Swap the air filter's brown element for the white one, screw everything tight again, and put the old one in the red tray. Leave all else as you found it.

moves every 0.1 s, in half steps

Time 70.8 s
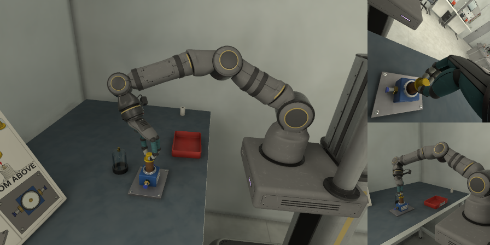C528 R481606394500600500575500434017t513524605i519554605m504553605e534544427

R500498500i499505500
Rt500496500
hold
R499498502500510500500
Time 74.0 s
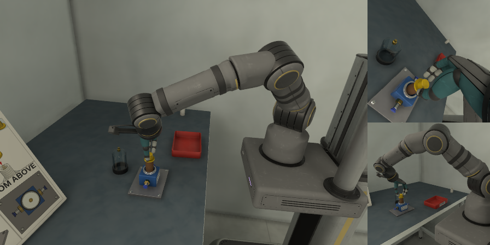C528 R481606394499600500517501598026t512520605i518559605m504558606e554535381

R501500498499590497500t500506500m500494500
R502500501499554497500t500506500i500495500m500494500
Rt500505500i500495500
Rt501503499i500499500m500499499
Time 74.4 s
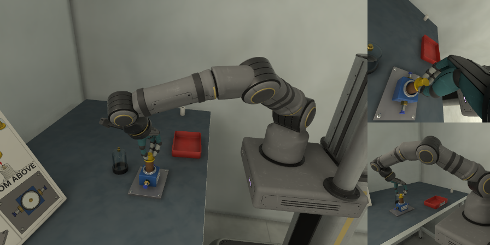C528 R481606394500600500553500585014t512525605i518553606m504551606e546543383

R501500503500498500500t501512496i499493498m500497498
R499500502500482500500t502521491i499489495m500494496
R499498502500458500500t502522491i499487495
R501498503500422500500t503523490i499485494m500493497
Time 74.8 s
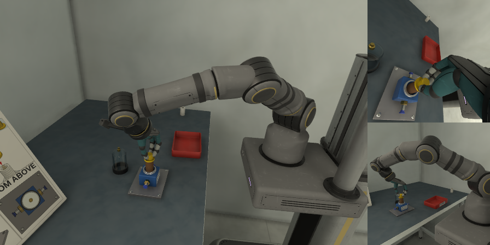C528 R481606394500600500547500588011t513528604i518552605m503550604e547542382

R501498503500392500500
R501496503500370500500
R501496503502362501500
R501498503502358501500t503523490
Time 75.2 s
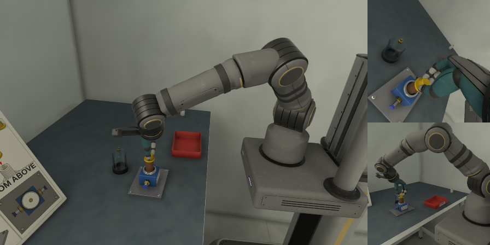C528 R481606394500600499488501599011t512527604i518552605m503550604e559530383

R501498503502356501500
R501498503500356500500
R501498503500358500500
R501498503500366500500
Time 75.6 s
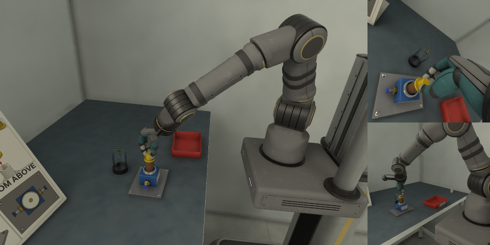C528 R482606394500600500422500563011t513527604i518552605m503549604e569519394

R501500503500374500500
R499500502500388500500
R499498502499404502500
R498498503499418502500t501522491i499484494
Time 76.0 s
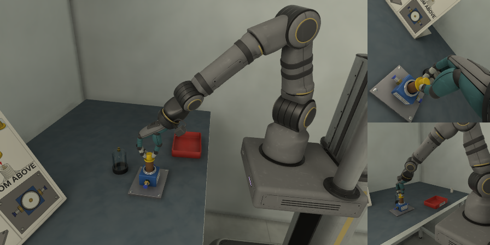C528 R482606394501600500400501504011t513529604i518553605m503550605e571514407

R498498503499424502500e485500572
R498498503499422502500
R496498502499418502500
R496498502497414501500
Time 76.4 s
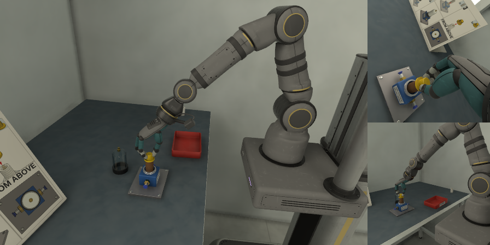C528 R482606394501600502407501463011t512529604i517553605m503550605e568514418

R497498501496400500500
R496498500496384500500
R496496500494368499500
R497496501496360500500
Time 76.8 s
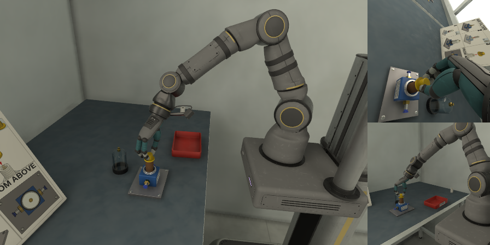C528 R482606394500600502443502418011t511528604i517552605m503550605e560519429

R497498501496358500500
R497498501496358500500
R497498501497358498500
R497498501499358497500t502521492i500488495m501496498
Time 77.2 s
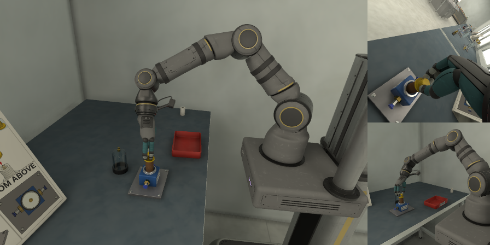C528 R482606394499600501516501401011t512527604i517552605m503550604e546531435

R499498502499372497500t501510497i500494498m500498499
R500498500499394497500t499500500i499500500m500501500
R500498500499428497500t499499500i499501500
Rt499498500i499501500m500502500
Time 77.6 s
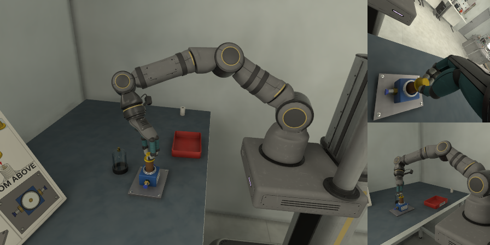C528 R481606394499600500570501429014t512525605i517553605m503551605e535543430

R499500502499482497500t499498500i500502500m500503500
Rt500497500i500504500m500504500
Rt500494500i500507500m500506501
R501498503500500500500t501496500i501505500m500506501
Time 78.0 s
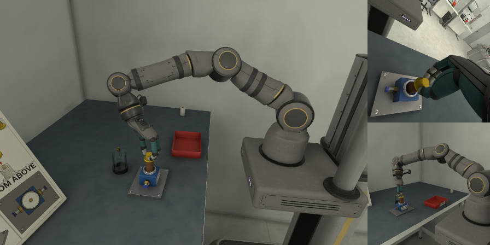C528 R481606394500600500576500434021t512522605i517557605m503555605e534546428

Ri501502500
R502498501
hold
hold
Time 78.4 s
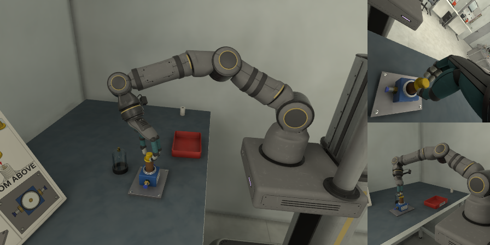C528 R481606394500600500575500434027t512520605i518559605m503559606e534545429

R500498500500510500500
R499498502500526500500
R499498502500560500500
R501500503500594500500
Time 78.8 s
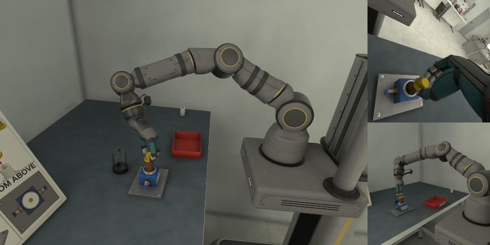C528 R481606394500600500563500422027t512520605i518559605m503559606e535543430

R501500503500620500500e574414535
R501498503498636499500
R501498503498642499500
R501498503498644499500
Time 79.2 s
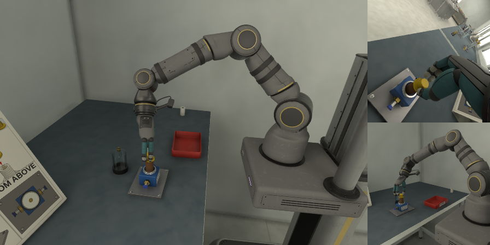C528 R481606394500600500497500400027t512520605i518559605m503559606e547530435

R502500505500644500500
R502500505500644500500
R502500505500636500500
R502500505502626501500
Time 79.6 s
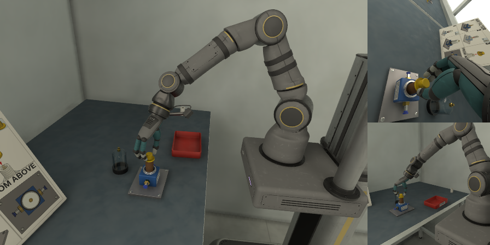C528 R482606394501600500429501429027t512520605i518559605m503559606e561518429

R501500503501614503500
R499498502501600503500
R498494499498586503500
R499494497498578503500e527494428
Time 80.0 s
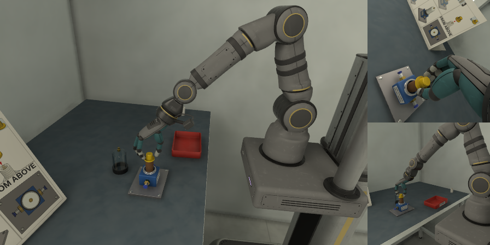C528 R482607395501600500403501476027t512520605i518559605m503559606e568514416

R499494497499576502500
R498496499501582503500
R495494502503592502500
R492492502505602503500m501500500
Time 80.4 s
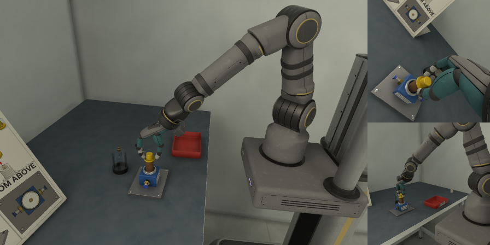C528 R482607394502600498402502521027t512520605i518559605m503559606e571514405

R494492503505618503500
R495492502505630503500
R497494501505638503500
R498496499504642500500
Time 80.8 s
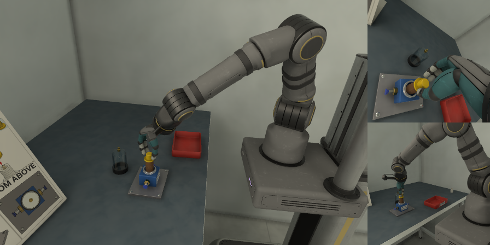C528 R481606395500600498438501578027t512520605i518559605m504559606e568520392

R501498498504644500500
R501500498503644499500
R503500499501642498500
R503502499501634498500t500505500i500496500m500495500
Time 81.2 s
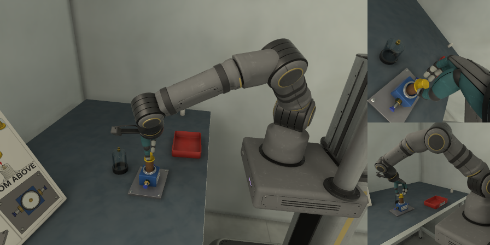C528 R481606395498600499510501599027t512520605i518559605m504559606e557532382

R503502499500614496500i500490500m500494500
R503502499500586496500t500505500i500495500
R503500499499552497500t500505500i500495500m500494500
Rt500505500i500499500
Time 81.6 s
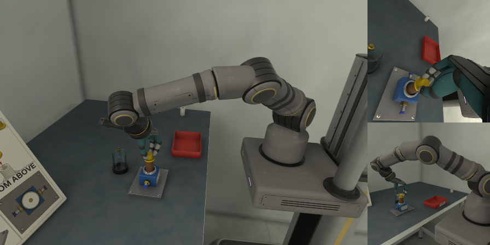C528 R481606394499600500553500585015t512525605i518553606m504552606e546543382

Rt500502499m500499499
R501500503501496498500t501509497i499493498m500497498
R499500502501478498500t502517494i499487495m500495497
R499498502500454500500t502521492i499485494m500494497
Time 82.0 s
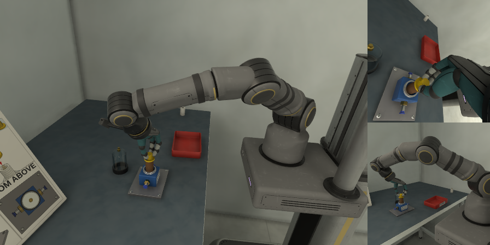C528 R481606394500600500550500587012t513527604i518552605m504550605e546543382

R501498503500418500500
R501498503500390500500t502521492i499485494m500494498
R501498503500370500500t503522491i498484494
R501498503500360500500t504523490m500493497
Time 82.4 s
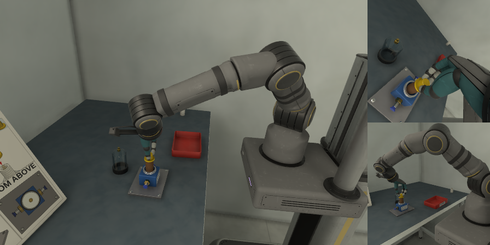C528 R481606394500600500495500600011t512527604i518551605m503550605e556534381

R501498503500358500500t504524490
R502498501500356500500t504524490
R502498501500356500500m501495498
R502498501500360500500t503522491i500485494m501496498
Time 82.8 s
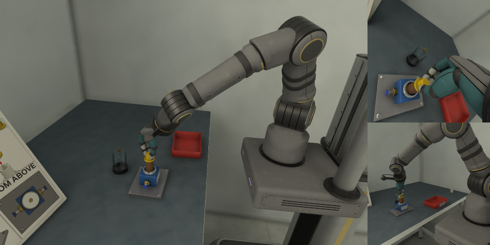C528 R481606394500600500427501568011t513527604i517551605m503549604e568521390

R502500501500366500500
R502500501500374500500t501521492i500486494
R502500501499390502500t501520492m500496498
R499498502499406502500i498485494m500495498
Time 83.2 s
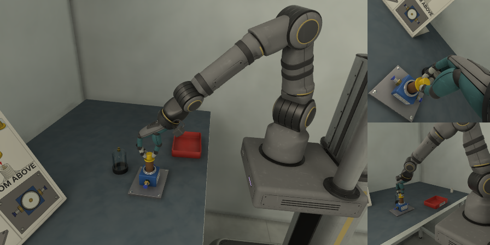C528 R482606394501600500400501508011t511528604i519552605m503551605e571514404

R498498503499420502500t503521491i498483493m500493497
R498498503499424502500t504522491e483500571
R498498503499422502500i499482493
R498498503497418501500
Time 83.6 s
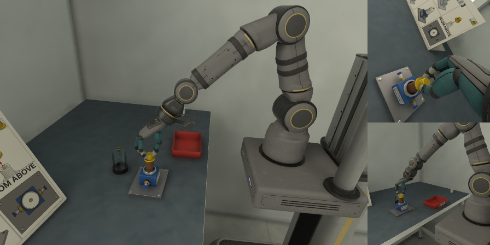C528 R482606394501600501404501472010t512528604i519552605m503551604e569514416

R496498502497412501500
R497498501496398500500
R497498501496382500500
R497498501494368499500
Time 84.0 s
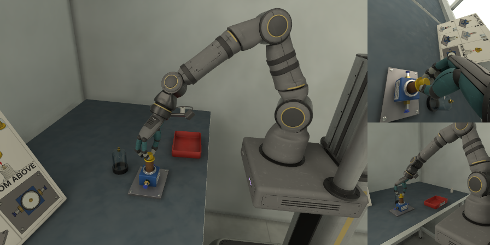C528 R482606394500600502437502422010t512528604i519551605m503550604e563517426

R497498501494360499500
R497498501496358500500
R497498501497358498500t504522491i498485494m501495499
R499498502498358499500
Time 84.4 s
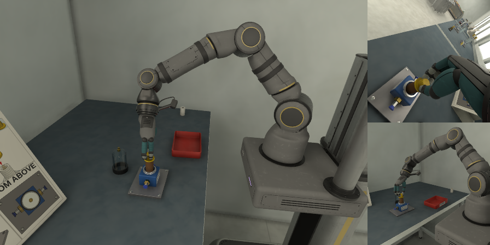C528 R482606394499600501509501400011t512527604i518551605m503550605e549528434

R499498502499360497500t504521492i498486494m501496499
R499500502499376497500t504520492
R499500502499398497500t503518493i499487495m500497498
R501498503499432497500t502518494i500487495
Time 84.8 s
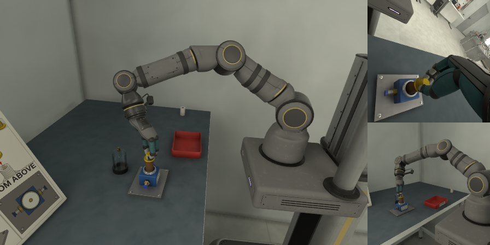C528 R481606394499600500567501426011t513527604i517551605m504550605e537541430

R501494503499462497500
Rt501520493i500485494m500496499
Rt502521492
Rt502520492
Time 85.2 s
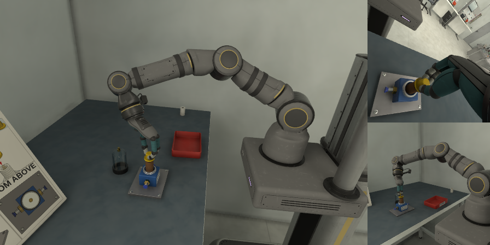C528 R481605394500600500575500434011t512527604i518551605m503550605e534544428

Rt503519493
hold
Rt504517494i498486495
Rt504516494
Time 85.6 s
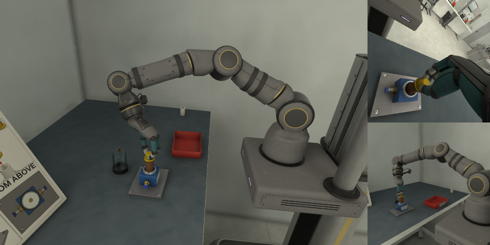C528 R481605394500600500575500434011t512527604i518552605m503550606e534544428

R500494500i499487495m501496498
R500488500500504500500t503516494
R502476497500516500500
R504466489500532500500
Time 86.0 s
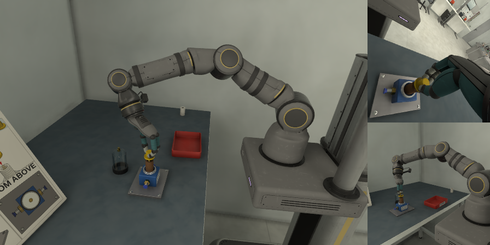C528 R481603394500600500573500431011t513527604i519551605m504550605e535544428

R510458471500556500500t502519493i498485494m500496498
R516456452500576500500
R526462425500594500500
R533472406498606499500t503520492i499484493m500495498
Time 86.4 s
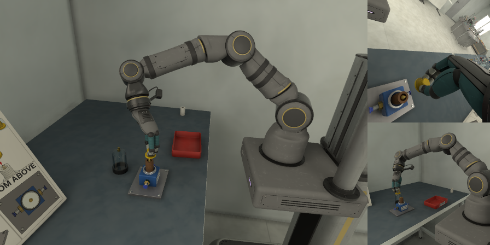C528 R484597386500600501540501408011t512527604i518551605m504550605e542534430

R535496398498612499500
R534522402498616499500
R529554420498616499500
R523580439499616502500t504521492i499484493
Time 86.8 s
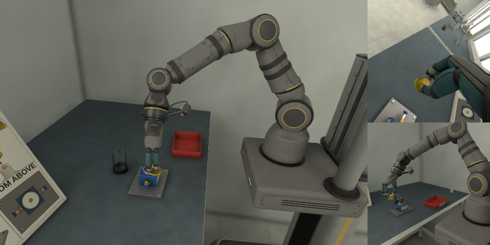C528 R489601371501600500480500402011t512527604i518551605m503550605e555521426

R515602460499612502500
R509614475499604502500
R506612485499588502500
R505604491499568502500
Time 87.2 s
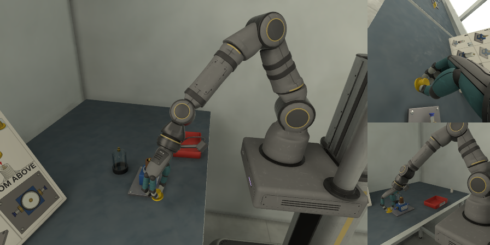C528 R491618366501600499432500426011t511527604i519551605m503550605e557519420

R503586495501546503500
R504566498502526501500
R501544498
R502526501
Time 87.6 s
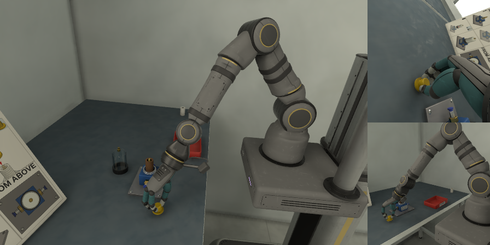C528 R491628365500600500422500438011t511527604i519551605m503550605e552523416

R499512502500502500500
hold
Rt505520492
hold
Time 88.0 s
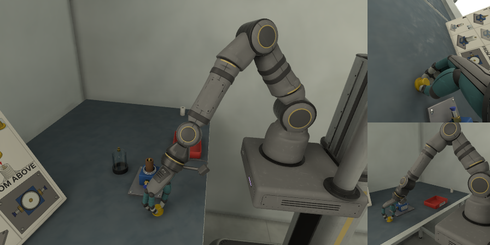C528 R491629365500600500422500438011t511527604i519551605m503550605e551524416

hold
Rt503513496i498490497m500497499
Rt500502500i500498500m500499500
Rt500499500i500501500m500501500
